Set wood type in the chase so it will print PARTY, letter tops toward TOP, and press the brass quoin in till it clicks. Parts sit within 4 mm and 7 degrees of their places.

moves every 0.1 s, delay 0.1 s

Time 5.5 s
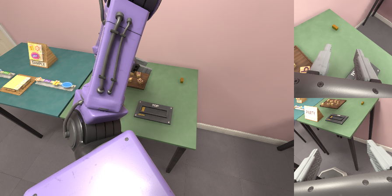C552 R584600241460543581591505542094e567600126 L500615390576559528537497407047e494519329 E556552

L478566547493485520500e525548533
L478566545492486518500e520550532
L479565542493488516500e515552531
L483558536494491512500e507548528
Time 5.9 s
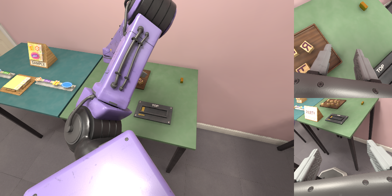C552 R584600241460543581591506542094e567600126 L492636405556576532551498414047e501535340 E556552

L487548529497494508500e501541523
L492531518
L496516509500498502500
hold
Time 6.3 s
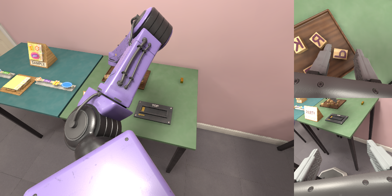C552 R584600241460543581591506542094e567600125 L488652414547582532557499418047e502549349 E556552

hold
hold
hold
L502509501500499500500
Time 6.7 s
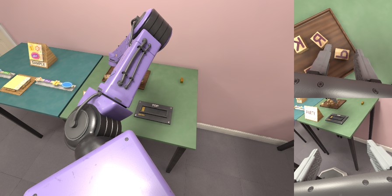C552 R584600241460543581591506542094e567600126 L488652414547582533557500418047e502550350 E556552

L504518501500498500500
L505523502
L504520502
L503514502
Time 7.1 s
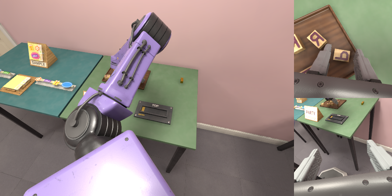C552 R584600241460543581591506542094e567600126 L489657415546582533558500419047e502552351 E556552

L502508501
hold
hold
L500500500
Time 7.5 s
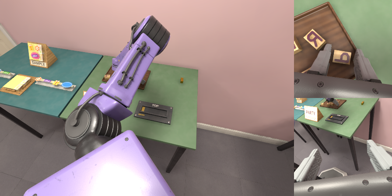C552 R584600241460543581591506542094e567600126 L490660415546582533559500419047e502555352 E556552

L500500500500500500479
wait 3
L500500500500500500492
hold
hold
L500492500e503496497
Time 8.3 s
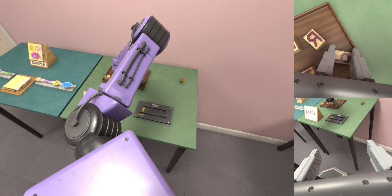C552 R584600241460543581591506542094e567600126 L490660415546582533559500419033e502555352 E556552

L500484500e505491494
L501470498500498500500e507482489
L503461494500495500500e510472482
L509452486500483500500e522461465
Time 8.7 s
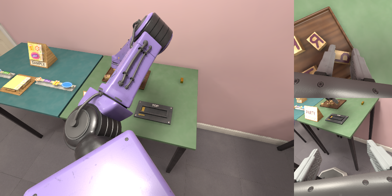C552 R584600241460543581591506542094e567600126 L490655415546582534560500420033e503552350 E556552

L514450477500470500500e533456447
L518456470500459500500e542459432
L517465466500453500500e543468424
L516476464500450500500e535474423
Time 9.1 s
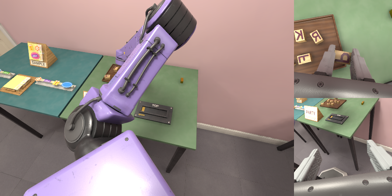C552 R584600241460543581591506542094e567600126 L495639408532582547583500444033e512539335 E556552

L515484464500449500500e514469432
L515489463500449500500e491462446
L515492461499449500500e472458466
L516495459499449501500
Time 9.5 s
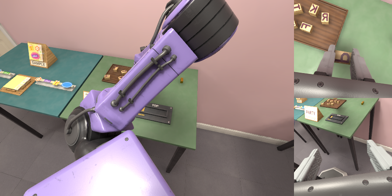C552 R584600241460543581591506542094e567600126 L500633396502582558600499498033e520529313 E556552

L518497459500449501500
L520501457500449501500
L522505454499449500500
L524511450498449499500e504508512
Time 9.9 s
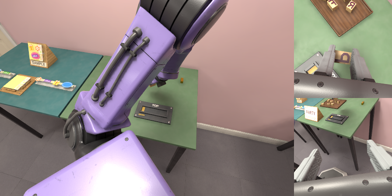C552 R584600241460543581591505542094e567600126 L505633383469581550584499554033e511520308 E556552

L525517447498449499500e510514517
L527528445499452499500e516522522
L528538446499457500500e518529528
L525546456499470500500e520532526
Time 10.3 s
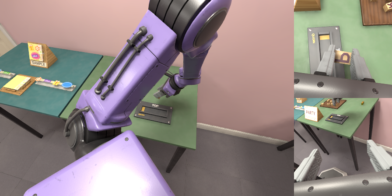C552 R584600241460543581591505542094e567600126 L513638366448582525543499590033e514523312 E556552

L519546469
L511534483
L505519492
hold
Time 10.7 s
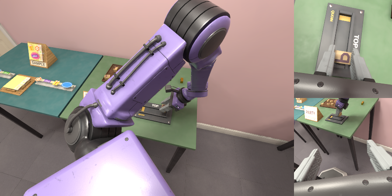C552 R584600241460543581591506542094e566600126 L519652356444581514524500597033e521533318 E556552

hold
hold
hold
hold
L500505500500499500500
